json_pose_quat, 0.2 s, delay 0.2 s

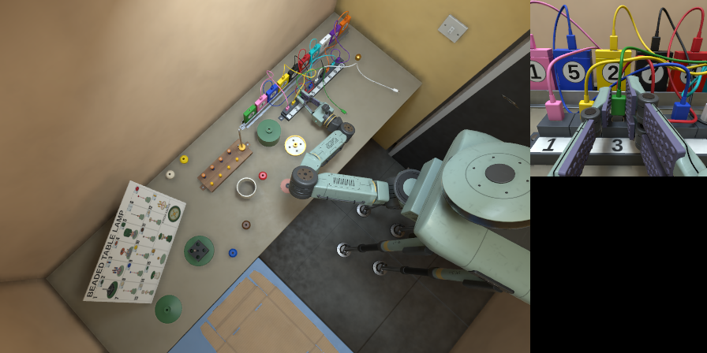R 738 -237 73, 96 -26 -5, -26 -97 1, 16. Base. Camera 563 445 1440, 10 -21 -97, -87 -49 1
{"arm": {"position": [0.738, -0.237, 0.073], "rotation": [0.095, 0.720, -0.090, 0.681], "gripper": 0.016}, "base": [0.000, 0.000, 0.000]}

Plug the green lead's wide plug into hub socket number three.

{"arm": {"position": [0.737, -0.236, 0.055], "rotation": [0.094, 0.729, -0.091, 0.672], "gripper": 0.000}}
